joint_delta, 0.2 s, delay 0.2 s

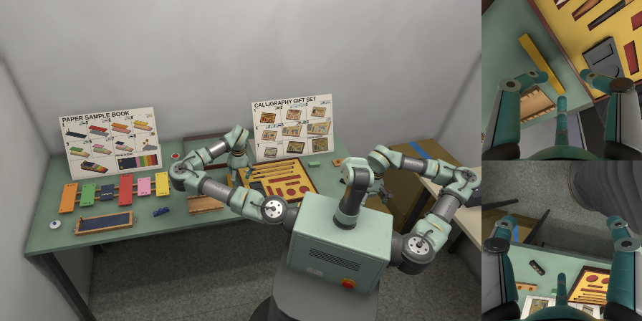R joints 97 28 -83 124 -119 117 130, 371 -80 110, 0 0 -100, -32 95 0, 142, tips 0 -82 147, 71 41 147, -71 41 147. L joints 121 90 -112 121 -126 120 -68, 324 462 82, 0 -1 -100, 53 -85 1, 54, tips 0 41 146, 28 -16 146, -28 -16 146. Torso joints 269. Base. Camera -673 73 1159, 69 26 -67, 37 -93 1

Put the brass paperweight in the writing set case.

R500502500501500500499500 L463538484448480452419491t500493499i497502500m504502499 B500500500
